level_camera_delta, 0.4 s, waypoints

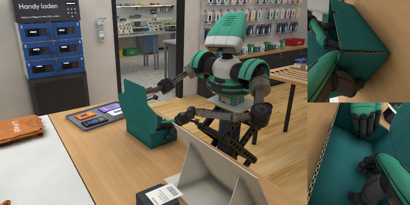R -60 689 1362, -1 100 -1, 26 -1 -97, 50, tips 15 14 124, 22 79 126, 4 80 125, -12 80 121, -27 82 109. L 36 682 1227, -46 81 -36, 61 -1 -79, 4, tips 12 -36 124, 20 -55 123, 4 -56 124, -13 -56 121, -28 -56 109. Base. Camera 706, -1 35 94, 100 2 0

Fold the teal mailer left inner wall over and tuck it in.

R499518501500500499504t507496501i499501499r500500500l500500500 L496490498499502505504t500503500i500498500m500499500r500497500l500498500 B500500500
